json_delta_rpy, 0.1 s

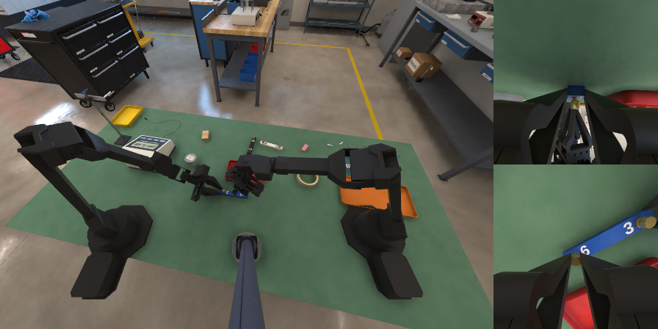R 207 9 885, 0 -1 -100, 58 82 -1, 11. L 223 114 867, -13 -82 -56, 99 -16 1, 19. Head 0 55. Camera -88 0 1508, 57 0 -82, 0 -100 0

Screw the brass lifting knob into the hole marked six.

{"right": {"position": {"x": -0.1, "y": -0.3, "z": -0.3}, "rotation": {"roll": -0.1, "pitch": -0.1, "yaw": -12.8}, "grip": 0.09}, "left": {"grip": 0.22}}
